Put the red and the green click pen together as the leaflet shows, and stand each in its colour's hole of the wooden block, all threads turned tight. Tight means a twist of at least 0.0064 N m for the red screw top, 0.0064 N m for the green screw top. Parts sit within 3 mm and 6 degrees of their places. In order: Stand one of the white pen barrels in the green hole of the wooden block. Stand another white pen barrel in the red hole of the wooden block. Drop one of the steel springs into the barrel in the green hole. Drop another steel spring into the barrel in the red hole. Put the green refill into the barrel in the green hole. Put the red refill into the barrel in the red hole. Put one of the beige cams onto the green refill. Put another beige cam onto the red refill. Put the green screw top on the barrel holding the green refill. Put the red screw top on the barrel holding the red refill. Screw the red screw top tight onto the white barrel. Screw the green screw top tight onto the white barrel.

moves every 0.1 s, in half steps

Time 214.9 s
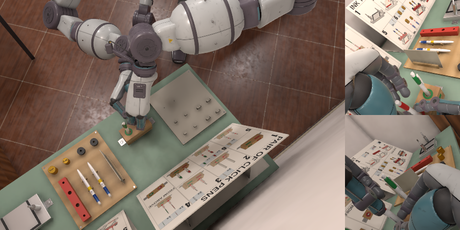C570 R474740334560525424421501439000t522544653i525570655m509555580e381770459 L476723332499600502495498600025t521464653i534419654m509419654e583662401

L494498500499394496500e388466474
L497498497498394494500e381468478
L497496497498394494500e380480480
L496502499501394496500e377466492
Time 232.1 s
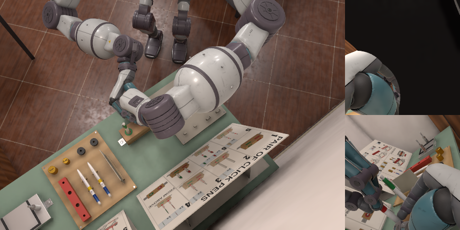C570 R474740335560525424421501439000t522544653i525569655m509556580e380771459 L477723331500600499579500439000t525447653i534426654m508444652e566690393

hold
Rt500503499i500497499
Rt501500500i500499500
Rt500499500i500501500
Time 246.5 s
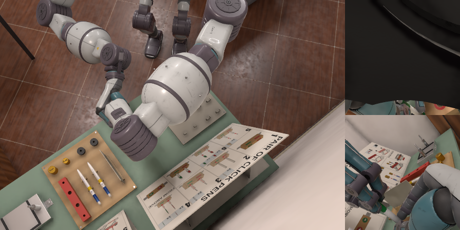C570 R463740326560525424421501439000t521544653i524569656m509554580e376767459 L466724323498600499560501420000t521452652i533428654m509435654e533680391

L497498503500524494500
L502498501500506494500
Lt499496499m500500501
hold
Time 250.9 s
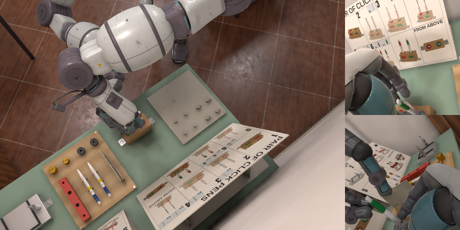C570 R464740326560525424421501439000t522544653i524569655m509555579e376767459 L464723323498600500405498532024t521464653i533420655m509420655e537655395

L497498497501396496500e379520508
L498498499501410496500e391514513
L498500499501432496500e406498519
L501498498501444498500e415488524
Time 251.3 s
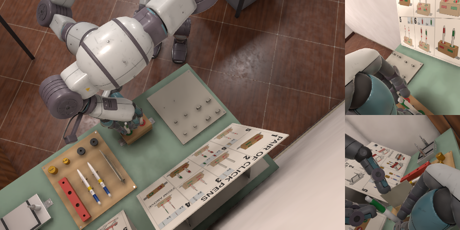C570 R464740326560525424421501439000t522544653i524569655m509555579e376767459 L464723323499600500404499472024t521464653i533420655m509420655e515657398

L502498499499448498500e419494523
L499494498499464498500e442500521
hold
L500500500500498500500
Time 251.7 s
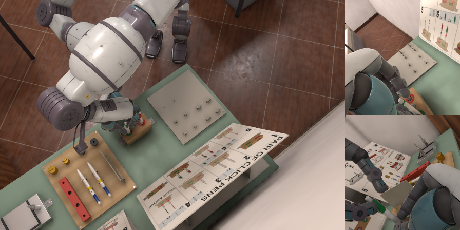C570 R463740326560525424421501439000t522544653i524569655m509555579e376767459 L464722323500600500412500452024t521464653i533420655m509420655e503656402

hold
Li500501500m500501500
Lt500496500i500505500m500505500
L500500500
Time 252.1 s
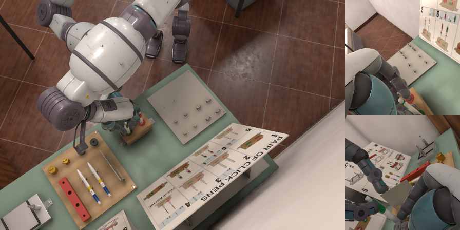C570 R464740326560525424421501438000t522544653i524569655m509555579e376767459 L464722323500600499412500452020t521463653i533422655m509422655e503656402

Lt500496500i500506500m500505500
Lt500496500i500506500m500506500
Lt500496500i500506500
Lt500496500i500506499m500506499
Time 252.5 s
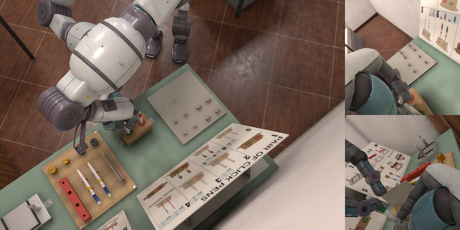C570 R463740326560525424421501439000t522544653i524569655m509555579e376767459 L464722323500600499412500452009t521458653i534429655m509429655e503656402

Lt500496500i500500499m500506499
Lt500496500
Lt500496500i500498500m500505500
Lt500496500
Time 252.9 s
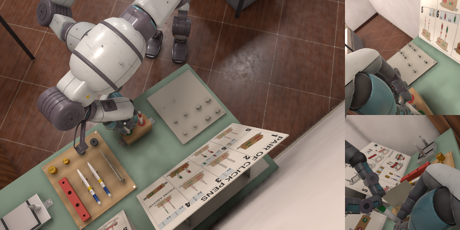C570 R463740326560525424421501439000t522544653i524569655m509555579e376767459 L464722323500600500412500452003t521454653i534428654m509434654e503656402

Lt500496500
L500500500500502500500t500499500m501500500
L501502502500530500500t500497499i499502499m500501499e530476497
L501502502500570500500t501494497i499504498m500503498e567454493
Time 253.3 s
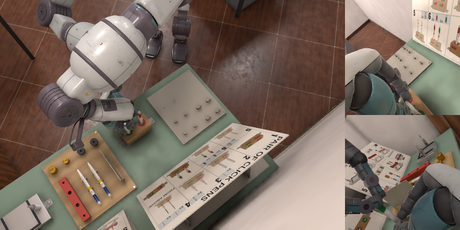C570 R463740326560525424421501438000t522544653i524569655m509555579e376767459 L464723323500600500406500467000t521451653i534427654m509436654e506654401

L503498503500594500500t501492497i499505498m499504498e593442496
L501500504500602500500e603448497
L501498504501604502500e621468492
L501500504501604502500e634494489
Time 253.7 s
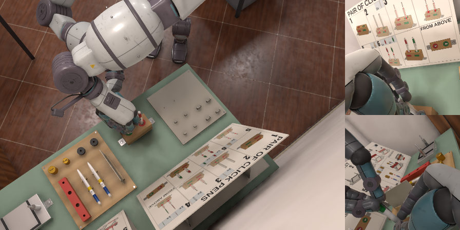C570 R463740326560525424421501438000t522544653i524569655m509555579e376767459 L464723324501600501409500542000t521449652i534428654m508438653e527645400

L504500501499604502500m500501500
L504500501499606504500
L503500503501606504500e624494510
L504502501501604504500
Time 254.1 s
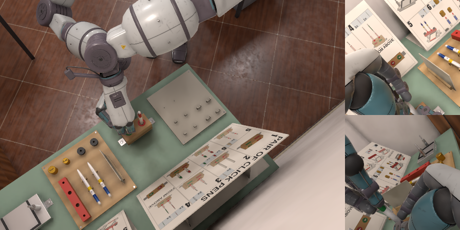C570 R463740326560525424421501439000t522544653i524570655m509555579e376767459 L465723324501600501467500594000t521449652i533429654m508438653e553644400

L504502501501600504500e612520512
L506502500501596504500
L504502499501588504500e586538509
L503502497502578506500
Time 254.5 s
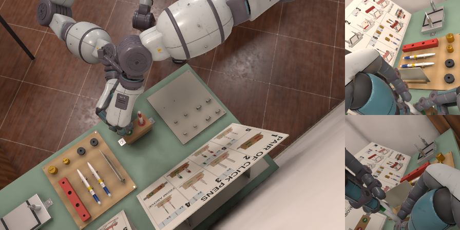C570 R463740326560525424421501439000t522544653i524570655m509555579e376767459 L465723324502600500535499594000t521449652i533429654m508438653e574649402

L503502497502572506500
L503504497501570504500e539552497
L503504497503566503500e522542496
L501502498503564503500
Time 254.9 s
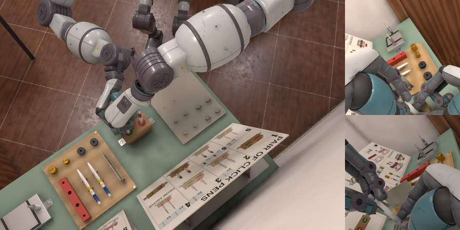C570 R463740326560525424421501439000t522545653i524570655m509555579e376767459 L466723324501600499577500564000t521449652i533429654m508438653e582659402

L501502498502564501500e498558484
L501504496502566501500
L501502496504570501500e469556480
L499504498504574501500
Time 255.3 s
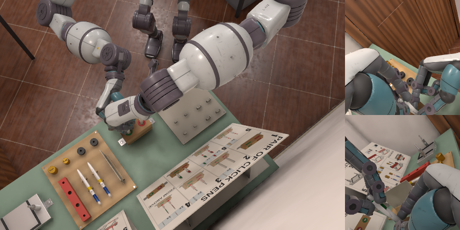C570 R463740326560525424421501439000t522544653i524570655m509555579e376767459 L467723324501600499597499525000t521449652i533429654m508438653e579671398

L497502497504582501500
L497502497504588499500e402536472
L497504497502596499500
L495502497502602499500e350508479
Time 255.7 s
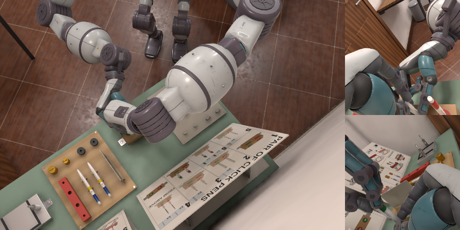C570 R463740326560525424421501439000t522544653i524569655m509555579e376767459 L467723323499600498587500451000t521449652i534429654m508438653e561680392

L496504499503600497500
L496500499503594495500
L496502501503572495500
L495500504503534495500
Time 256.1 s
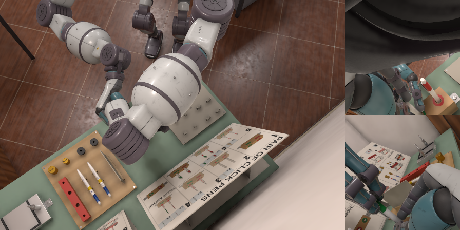C570 R463740326560525424421501439000t522544653i524569655m509555579e376767459 L466723322498600500545501411000t521449652i534429654m508438653e529679391

hold
Lt500495499m501500500
L501500502499500498500t500497499i499502500m501499500
hold
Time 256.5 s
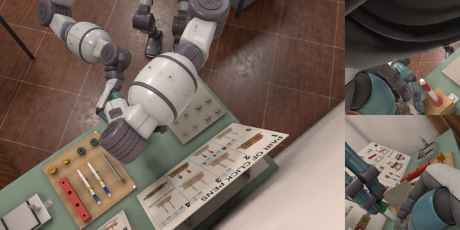C570 R463740326560525424421501438000t522544653i524569655m509555579e376767459 L466723323500600500544500410000t521450652i533429654m509438653e526679392

L500502500t500496499i499503500
Lt500498499i500502499
Lt500499500i500500499
Lt500501500
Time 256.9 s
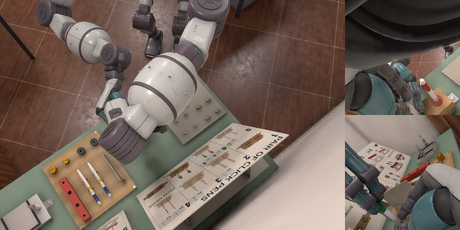C570 R463740326560525424421501438000t522544653i524569655m509555579e376767459 L466723323500600500544500410000t521450653i534429654m509438653e525679392

L500500500i500499500m500499500
Lt500501500i500498500m500498500
Lt500501500m500497500
Lt500505500i500494500m500493501
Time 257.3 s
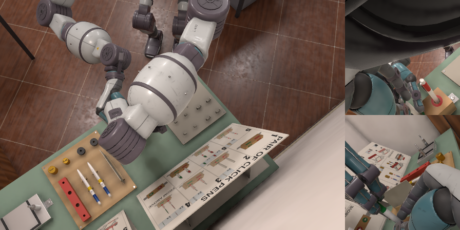C570 R464740326560525424421501438000t522544653i524569655m509555579e376767459 L466723323500600500544500410001t521452653i534426654m509436653e525679392

Lt500510500i500489500m500486501
Lt500514500i500489501m500485501
Lt500509501i500494501m500489501
Li500499501
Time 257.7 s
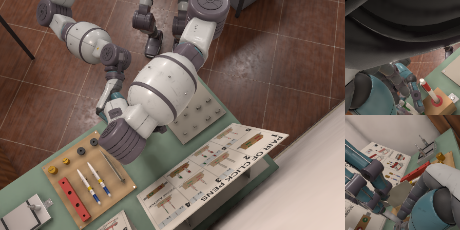C570 R464740326560525424421501438000t522544653i524569655m509555579e376767459 L466723323500600500544500410026t521465653i534416655m509421654e525679392

Li500502500
L500500500500480500500i500503500e536496494
L501502502500444500500i500503500
L507500502500416500500
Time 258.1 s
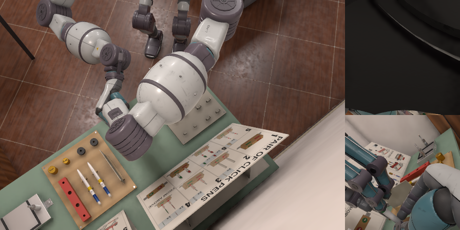C570 R463740326560525424421501438000t522544653i524569655m509555579e376767459 L466724323502600500567498426025t521465654i534419655m509420654e535679391

L507498502501402502500e667502508
L503496503499398504500
L500496506499402504500e641482526
L500500506499406504500
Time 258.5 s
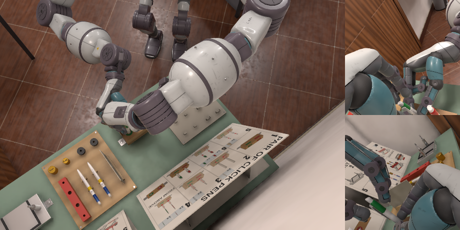C570 R464740326560525424421501438000t522544653i524569655m509555579e376767459 L466723323503600501599497490025t521465654i534419655m509420654e566677394

L499498504497414505500e592464530
L499500504497424505500
Re499498498 L499498502499428504500e546444524
L499502502499430502500
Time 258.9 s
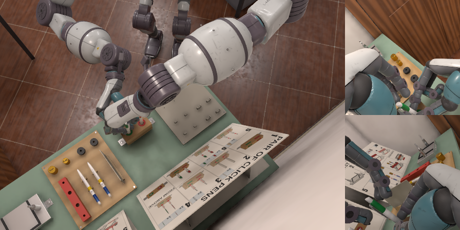C570 R464740326560525424421501438000t522544653i524569655m509555579e376766459 L466724324501600501589498546025t521465654i534419655m509420654e580667399

L499500502499432502500
L499500502498434501500e495428518
L500498500498434501500e485440513
L496498501498434499500e486480502
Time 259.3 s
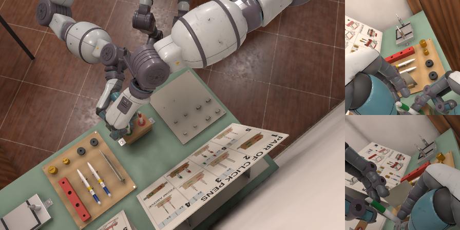C570 R464740326560525424421501438000t522544653i524569655m509555579e376767459 L466723324500600502556499583025t521465654i534419655m509420654e580654402

L498500501498432499500e485516490
L498500499498424499500
L496500499498414499500
L494498502497408497500
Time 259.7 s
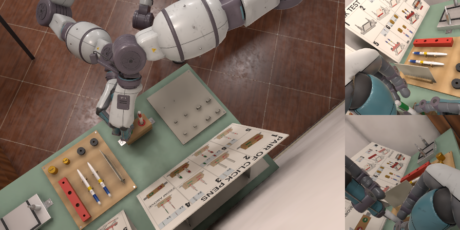C570 R464740326560525424421501439000t522544653i524569655m509555579e376767459 L465724324498600501500499600025t521465654i534419655m509420654e572654400

L494498500499400496500e396478484
L495498497499396496500
L495500497499394496500e378494487
L495500497499394496500
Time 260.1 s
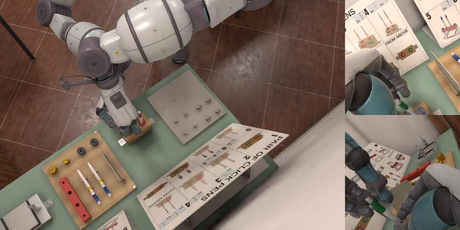C570 R464740326560525424421501439000t522544653i524569655m509555579e376767459 L465723324497600500430498571025t521465654i534419655m509420654e551651397

L495498497501394496500e379520493
L497500497501396496500
L497500497501396496500e378526502
L498500499501404496500e386518510
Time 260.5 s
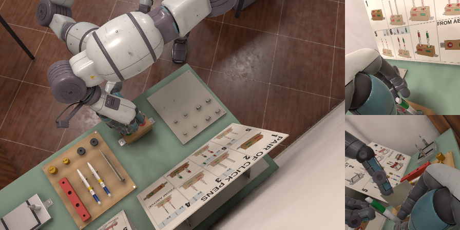C570 R464740326560525424421501439000t522544653i524569655m509555579e376767459 L464724323498600499401498510025t521465654i534419655m509420654e526657396

L498498501501424496500e402508514
L500500500501438498500e412494521
L501498498501444498500e414494527
L499494498499460498500e431498520
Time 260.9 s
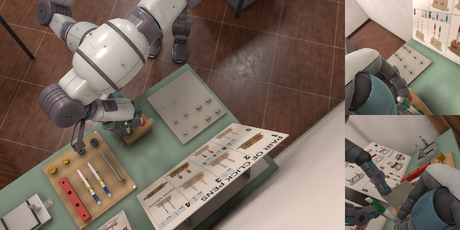C570 R464740326560525424421501439000t522544653i524569655m509555579e376766459 L464724323500600500410500456025t521465654i534419655m509420654e507657400

hold
L500498500500498500500
hold
L502500499500500500500t500498500i500501500
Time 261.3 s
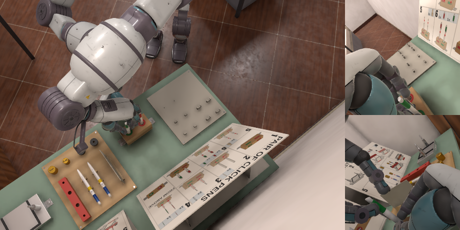C570 R464740326560525424421501439000t522544653i524569655m509555579e376767459 L464723323500600499412500453025t521465654i534419655m509420654e504657401

Lt500494500i500505500m500504500
Lt500493500i500506500m500505500
Lt500494500i500506500m500505500
Lt500494500i500501500m500505500
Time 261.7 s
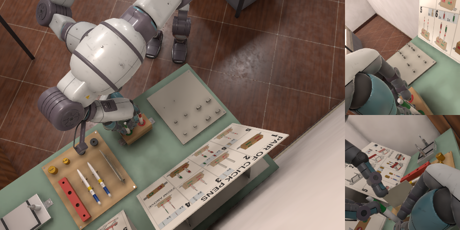C570 R463740326560525424421501439000t522544653i524569655m509555579e375767459 L464723323500600499412500453013t521458654i534425655m509425654e504657401

Lt500494499m500505500
Lt500494499m500505500
Lt500495500m500505500
Lt500496500m500505500
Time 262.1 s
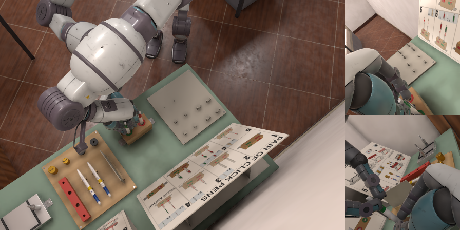C570 R463740326560525424421501439000t522544653i524569655m509555579e375767459 L464723323500600499412500453004t521451653i534424655m509430655e504657401

Lt500496500m500506500
Lt500499499i500503499m500501499
Lt500496498i499505498m500501498
Lt501492497i499507498m500502498
